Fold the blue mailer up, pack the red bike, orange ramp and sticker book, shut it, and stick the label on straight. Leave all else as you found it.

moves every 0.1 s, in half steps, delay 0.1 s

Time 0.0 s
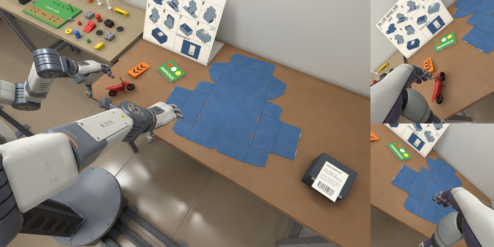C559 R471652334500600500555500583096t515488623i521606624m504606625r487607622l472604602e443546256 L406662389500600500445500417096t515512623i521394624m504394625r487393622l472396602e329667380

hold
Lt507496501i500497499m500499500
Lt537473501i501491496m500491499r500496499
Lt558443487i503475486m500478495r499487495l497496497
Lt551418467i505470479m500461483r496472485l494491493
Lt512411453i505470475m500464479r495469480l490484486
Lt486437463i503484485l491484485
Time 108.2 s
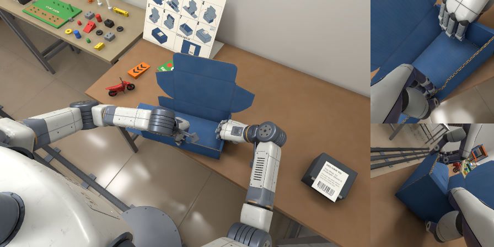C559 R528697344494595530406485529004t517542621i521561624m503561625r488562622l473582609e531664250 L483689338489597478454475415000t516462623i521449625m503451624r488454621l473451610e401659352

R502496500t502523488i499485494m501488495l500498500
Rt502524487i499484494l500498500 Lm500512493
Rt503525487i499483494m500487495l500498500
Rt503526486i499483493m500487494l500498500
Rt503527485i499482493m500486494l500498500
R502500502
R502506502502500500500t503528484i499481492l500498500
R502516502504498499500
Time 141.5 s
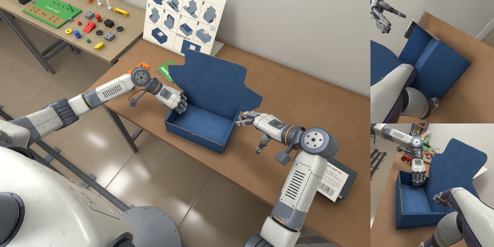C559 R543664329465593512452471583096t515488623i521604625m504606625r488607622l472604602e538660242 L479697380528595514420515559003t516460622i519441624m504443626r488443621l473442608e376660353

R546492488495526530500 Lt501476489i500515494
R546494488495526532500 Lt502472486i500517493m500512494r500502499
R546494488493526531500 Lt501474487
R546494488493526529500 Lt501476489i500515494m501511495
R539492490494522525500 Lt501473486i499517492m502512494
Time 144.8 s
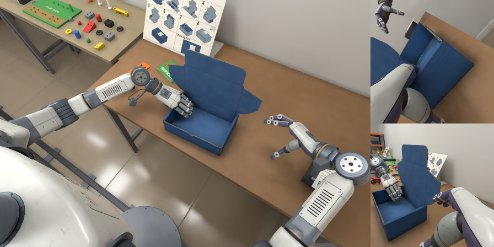C559 R559660325438575522494467594096t515488623i521604625m504606625r488607622l472604602e539659238 L479697380528595514420515558096t515512623i521394624m504394625r488393621l472395602e376660353

L503442495495488511500
L502428490493484513500
L498418491490484516500
L492414492488486518500
L482426500488486516500
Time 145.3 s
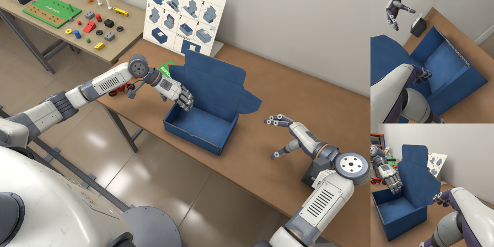C559 R559660325438575522494467594096t515488623i521604625m504606625r488607622l472604602e539659238 L479681378517598511413510549096t515512623i521394624m504394625r488393621l472395602e377655358

L470458507491486510500
L451484518495480505500
L428494529497474503500
L412494537498466502500
L402494541497462503500
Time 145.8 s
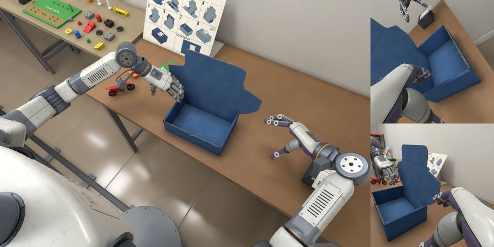C559 R559660325438575522494467594096t515488623i521604625m504606625r488607622l472604602e539659238 L467673382509599508406506533096t515512623i521394624m504394625r488393621l472395602e371650360

L409494547497462503500
L427494557495460503500
L456496568495460503500
L484498578495460503500
L513498587495460503500
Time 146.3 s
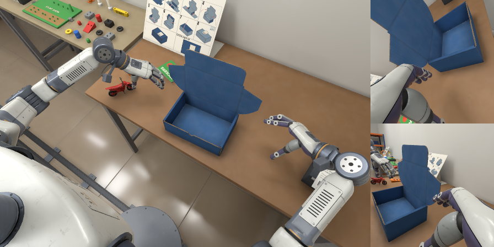C559 R559660325438575522494467594096t515488623i521604625m504606625r488607622l472604602e539659238 L450672395504600507400504500096t515512623i521394624m504394625r488393621l472395602e354646358

L536498594496460501500
L551500600498460502500
L557500603498460502500
L557506601498462502500
L555514601498462502500
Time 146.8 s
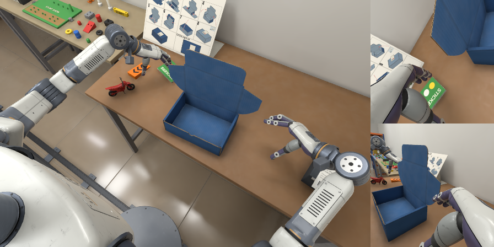C559 R559660325438575522494467594096t515488623i521604625m504606625r488607622l472604602e539659238 L459671419501600503406502467096t515512623i521394624m504394625r488393621l472395602e369645363

L552528596498462502500
L548540589498464502500
L541544573498472500500
L531536552500480500500
L518524531502488500500
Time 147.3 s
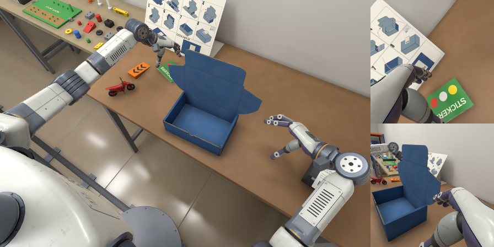C559 R559660325438575522494467594096t515488623i521604625m504606625r488607622l472604602e539659238 L470679439500600499419500442096t515512623i521394624m504394625r488393621l472395602e392639367

L509510514
L503504505502498500500
hold
hold
hold
hold
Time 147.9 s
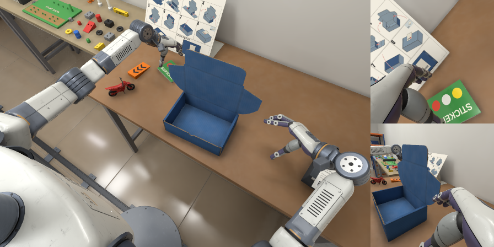C559 R559660325438575522494467594096t515488623i521604625m504606625r488607622l472604602e539659238 L472681442500600500421500438096t515512623i521394624m504394625r488393621l472395602e398638367

L498498498
L499496496
hold
hold
L498500500
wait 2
L500516500
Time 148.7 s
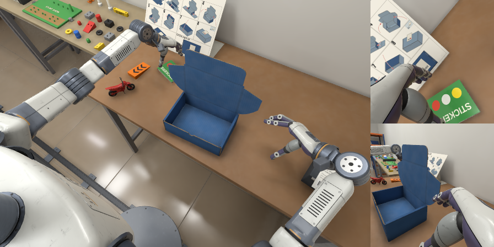C559 R559660325438575522494467594096t515488623i521604625m504606625r488607622l472604602e539659238 L471681442500600500421500438096t515512623i521394624m504394625r488393621l472395602e397638367

L500534500
L500556500
L500564502
L500564502
L500558500
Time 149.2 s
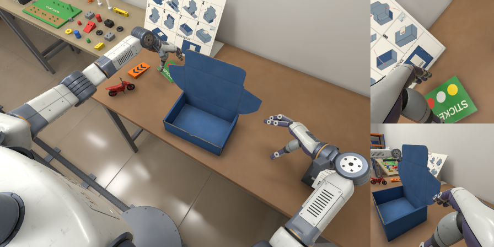C559 R559660325438575522494467594096t515488623i521604625m504606625r488607622l472604602e539659238 L471690442500600500421500438096t515512623i521394624m504394625r488393621l472395602e399640366

L500548500
L500538500
L500522502
hold
hold
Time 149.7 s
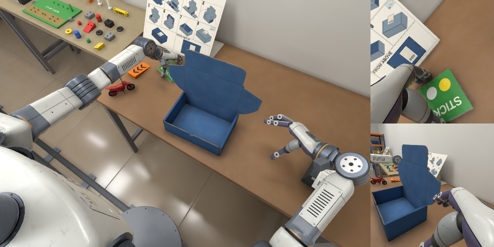C559 R559660325438575522494467594096t515488623i521604625m504606625r488607622l472604602e539659238 L471700442500600501421501438096t515512623i521394624m505394625r488393621l472395602e402642364

Lm499500500
hold
Lt500494501i500509501m499506500r500506500l500504502
Lt500495501
Lt500491501m500507501r500505500
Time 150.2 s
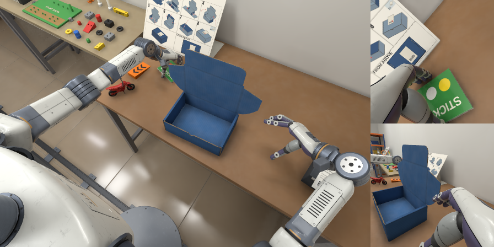C559 R559660325438575522494467594096t515488623i521604625m504606625r488607622l472604602e539659238 L471700442501600501421501439096t515510623i521400625m504395624r488396621l472398603e402642364

Lt500492501i500505500m500507501r500506500
Lt500492501i500506500m500507501r500506500
L498508498t500498501i500501501m500507501r500506500l500496498
Lm500507501r500506500
Lr500501500
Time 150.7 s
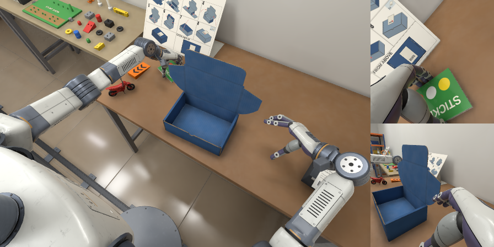C559 R559660325438575522494467594096t515488623i521604625m504606625r488607622l472604602e539659238 L472700442501600501421501438091t515507624i521404625m504398624r488404621l472397603e402642364

Li500499500m500506501
Lm500501501r500501500
Lt500490502i500503501m500503501
Lt500482502i500507501m500505501r500503501l500501501
Lt500477502i500511501m500507500r500504501
Lm500508501
Ll500501501
Li500511501l500501501
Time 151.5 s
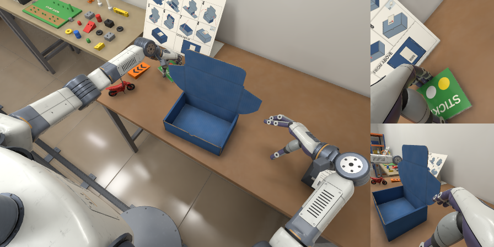C559 R559660325438575522494467594096t515488623i521604625m504606625r488607622l472604602e539659238 L471699442500600501421501438085t515503625i521403626m504402625r487404621l472397603e402642364

hold
hold
Lm500505500l500501501
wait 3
L498500498
L498482498l499499499
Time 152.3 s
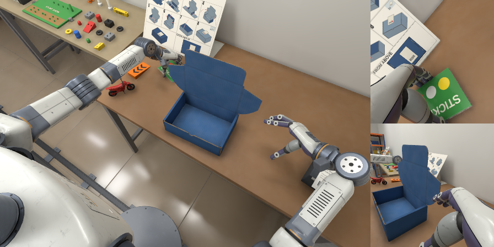C559 R559660325438575522494467594096t515488623i521604625m504606625r488607622l472604602e539659238 L472700442500600501421501438085t515503625i521404626m504403625r487404622l473400605e402642364

L498456500
L500426500l500498499
L498410498l500506503e473476519
L498406491500502500500l500505503
L487418475498506500500l500497499
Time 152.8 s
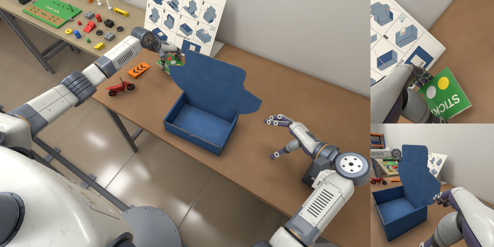C559 R559660325438575522494467594096t515488623i521604625m504606625r488607622l472604602e539659238 L471686442500600501421500438085t515503625i521403626m504403625r487405622l472402605e398640366

L476434445498516500500l500499500
L459462417498522500500
L451482401500528500500
L447496391498530500500i499512501l500502501
L449500390498532502500
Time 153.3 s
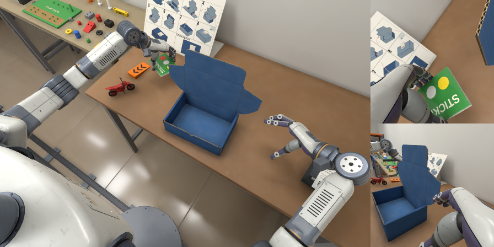C559 R559660325438575522494467594096t515488623i521604625m504606625r488607622l472604602e539659238 L463674425500600501413501451085t515503625i521403626m504403625r487405622l472403606e381643366

L449502390498530502500
L449502392498530500500
L455502389498532500500
L466502386498534500500
L495500386498536502500
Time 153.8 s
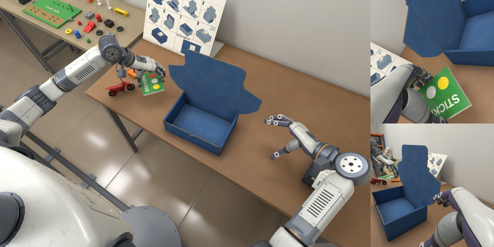C559 R559660325438575522494467594096t515488623i521604625m504606625r488607622l472604602e539659238 L452674399500600501403500475085t515503625i520404625m504403625r487405622l472404607e360648359

L530502394498538502500
L564502408498538500500
L589502424498534500500
L601500435498530500500
L607498442500530500500
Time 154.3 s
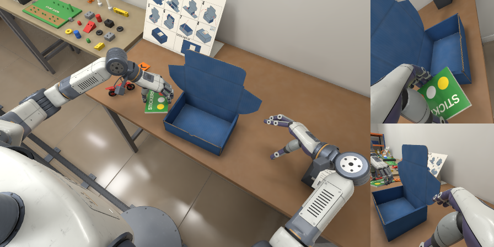C559 R559660325438575522494467594096t515488623i521604625m504606625r488607622l472604602e539659238 L463674376500600500400500505085t515503625i520404625m504403625r487405622l472404607e362651358

L608500449500530500500
L612500451500530500500
L611500455500530500500
L612498460500530498500
L611502462500530498500
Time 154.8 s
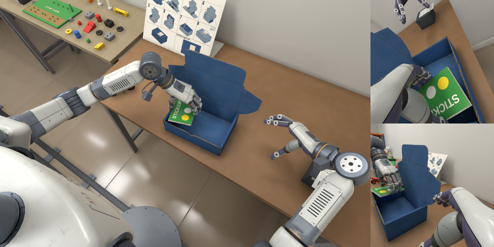C559 R559660325438575522494467594096t515488623i521604625m504606625r488607622l472604602e539659238 L490675364499600500405499530085t515503625i520404625m504403625r487405622l472404607e389652360

L611506462500528500500
L596522466500524500500
L569546477500518498500
L538568486500510498500
L513578495
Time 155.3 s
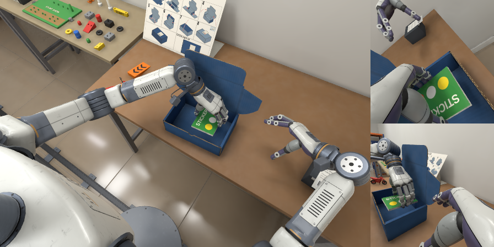C559 R559660325438575522494467594096t515488623i521604625m504606625r488607622l472604602e539659238 L512681356499600500412499548085t515503625i520404625m504403625r487405622l472404607e414648356

L502574500t499480501i501512501l500501500
L500566502
L500554500
L500542500i500512502l500501501
L498528500
